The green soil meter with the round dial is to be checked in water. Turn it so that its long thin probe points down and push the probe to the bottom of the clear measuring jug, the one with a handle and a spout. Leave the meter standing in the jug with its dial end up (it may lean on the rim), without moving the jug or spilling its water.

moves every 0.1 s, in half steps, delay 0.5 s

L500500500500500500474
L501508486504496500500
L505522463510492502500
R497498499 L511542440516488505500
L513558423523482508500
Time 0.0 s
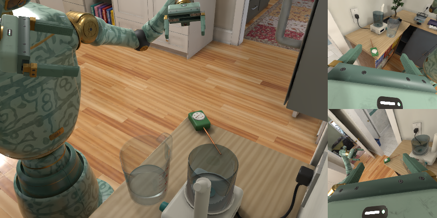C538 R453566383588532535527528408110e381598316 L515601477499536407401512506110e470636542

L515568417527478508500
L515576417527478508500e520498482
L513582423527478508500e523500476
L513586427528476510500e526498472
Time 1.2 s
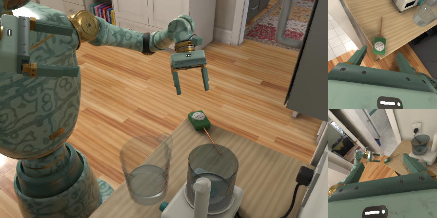C538 R453566383588532535527528408110e381598316 L522638442518572433403501475084e479635532

hold
hold
hold
hold
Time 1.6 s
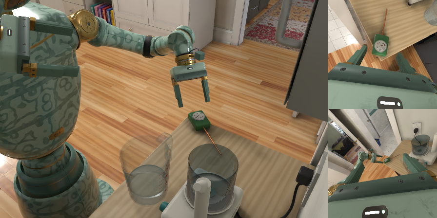C538 R453566383588532535527528408110e381598316 L523645439520576438405499469084e480637529

L498498501
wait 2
L500502500
L505518493500498500500
L511536487500496500500
L512544484
L509540486
L504530491
L502520495
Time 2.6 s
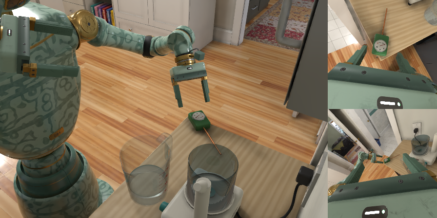C538 R453566383588532535527528408110e381598316 L523645439520576438405500469084e480637529

L501512497
hold
hold
L498498501500500500460
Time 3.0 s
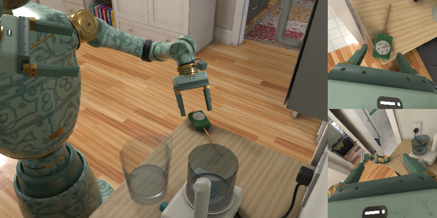C538 R453566383588532535527528408110e381598316 L525653436521576439405499467084e479641526

L498498501500500500460
L500498500500500500460
L500498500500500500490
L500498500500500500490
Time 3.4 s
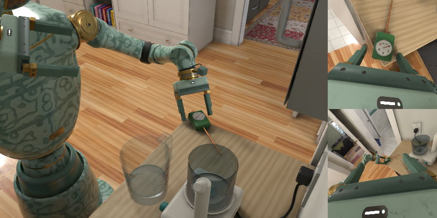C538 R453566383588532535527528408110e381598316 L526656435521576439405499467084e478642526

L498498501500500500490
hold
hold
hold
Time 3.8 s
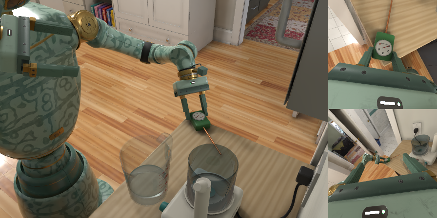C538 R453566383588532535527528408110e381598316 L526656435521576439405499467051e478642526

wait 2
L496476502e507496496
L494452501500498500500
L490430498496490509500
L489420497493482520500
L489414492492478527500
L486416487493476529500
L486416483493476529500e535472459
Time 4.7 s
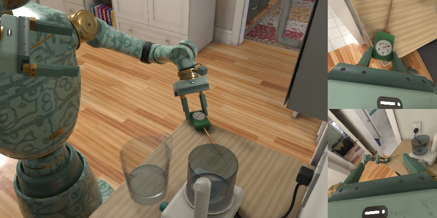C538 R453566383588532535527528408110e381598316 L526655435521576439406499467051e479642526

L485418481493476529500
L485420476493476529500
L483424473494476531500
L482426471494476531500
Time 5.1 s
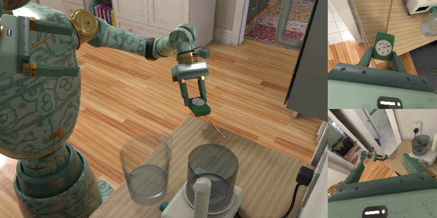C538 R453566383588532535527528408110e381598316 L524639435519576438410487457051e485636523

L483428468495476530500
L482428467495476528500
L480432463496476527500e523452454
L479436461497476529500e519450456
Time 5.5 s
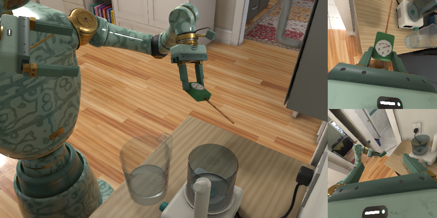C538 R453566383588532535527528408110e381598316 L521622430513577437424467444051e492629514

L478440459498476530500e515448456
L477442458498476530500e510454451
L478444455497476529500e508454452
L478448455499476528500e506456452
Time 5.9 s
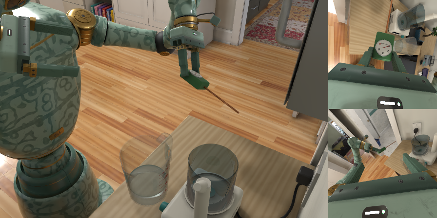C538 R453566383588532535527528408110e381598316 L518609425508577436442452434051e498621504

L477450453500474530500e503456451
L474454451500476530500e500456453
L474458451500476530500e497460452
L474462451502476529500e493464454
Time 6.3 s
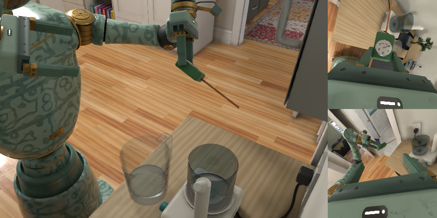C538 R453566383588532535527528408110e381598316 L513594415502577436469440426051e501610494

L474464448503474530500e491462453
L473466446502474529500
L472470447503476528500
L472474447504476529500
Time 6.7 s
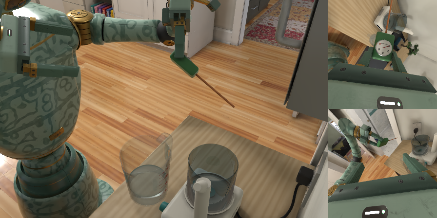C538 R453566383588532535527528408110e381598316 L508584405497577436497436423051e502600484

L472478447504476529500e483472455
L472480447506476528500
L473484449506476528500
L473488449506474528500
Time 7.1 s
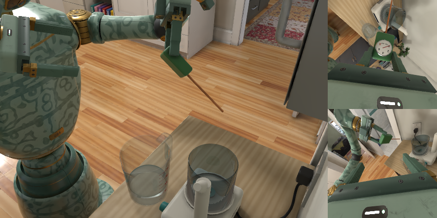C538 R453566383588532535527528408110e381598316 L503577394492577436524440424051e500592474

L473490449506474528500
L472492452508476528500e476478459
L473496453508476528500e477482465
L474500455510476527500
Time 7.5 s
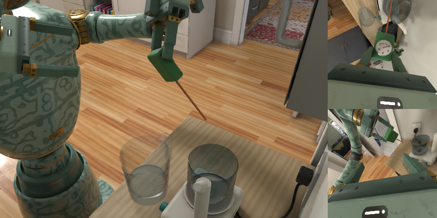C538 R453566383588532535527528408110e381598316 L498573385488577437546449428051e496586463

L475504457510476527500
L477506460510476527500
L479508466510476527500
L483508473509480520500
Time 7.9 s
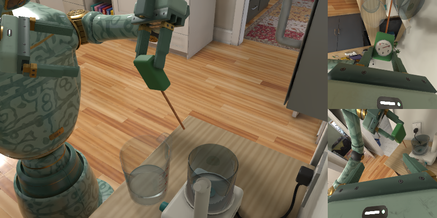C538 R453566383588532535527528408110e381598316 L492571372482577439570467437051e491582453

L488506482505488513500e490498490
L493502490502494508500e496496497
L496500497502496504500
hold
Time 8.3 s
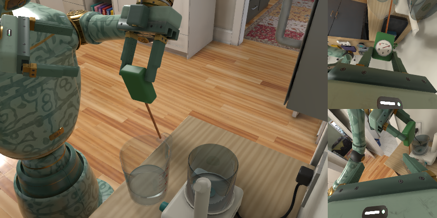C538 R453566383588532535527528408110e381598316 L487572363477577441585486449051e485580446

hold
hold
L501520506
L505544509
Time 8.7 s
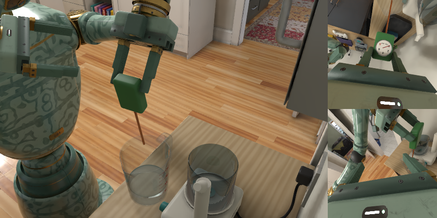C538 R453566383588532535527528408110e381598316 L484573358474577441591499458051e483579443

R501500502 L506568506506500499500
L503582501512500496500
L498590492519500492500
L495590487522500490500
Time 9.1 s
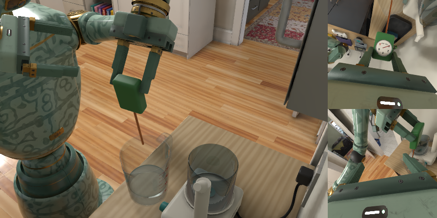C538 R453566383588532535527528408110e381598316 L484573358475577442591499459051e483579442

L491584484522502490500
L491576487519502490500
L494566492516500491500
L495556496512500493500
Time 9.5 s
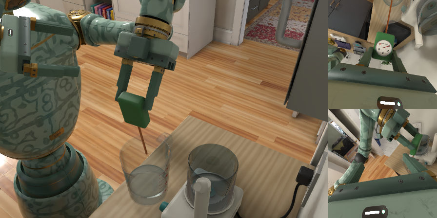C538 R454566383588532535527528408110e381598316 L485586359476580445591499459051e486589444

L497544499509500495500
L498536501507500496500
L498526501
L498518501502500499500
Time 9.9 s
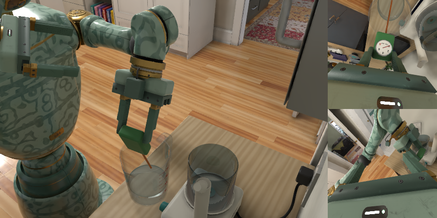C538 R453566383588532535527528408110e381598316 L484602356480588456591500458051e484593441

L498514501
L501512502
hold
hold
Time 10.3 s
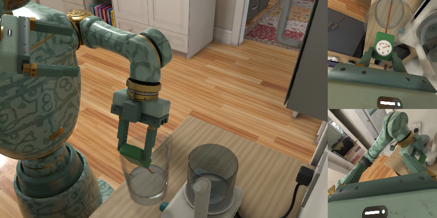C538 R453566383588532535527528408110e381598316 L484615355485592464591499458051e483596439

L498498501
hold
L498498501500500500526
hold
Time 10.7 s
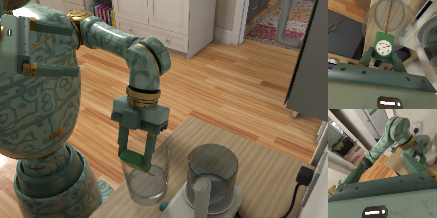C538 R453566383588532535527528408110e381598316 L484619355485593465591499458051e483599439

hold
hold
L499496503
L504476512
L511452524
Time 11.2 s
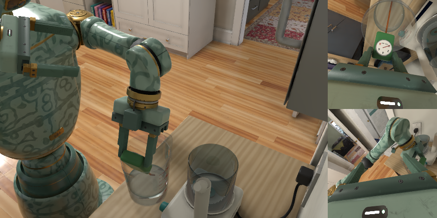C538 R453566383588532535527528408110e381598316 L484619355485593465591499458069e483599439

L516430539
L520422550
L520430550
L518446542
